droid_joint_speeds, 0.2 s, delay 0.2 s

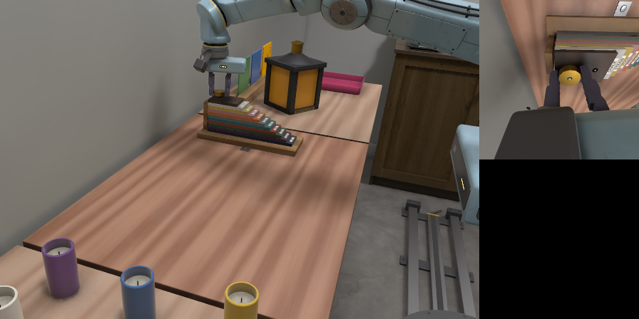R joints -4 73 -29 38 4 87 36, 774 -55 122, 0 1 -100, -97 -24 0, 29. Torso joints 541. Base. Camera 357 951 459, 28 -85 -44, -94 -34 5

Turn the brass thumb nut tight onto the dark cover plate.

[-0.03, 0.03, -0.21, 0.01, 0.18, 0.05, 1.07, 0.74, 0.000, 0.000, 0.000, 0.00]
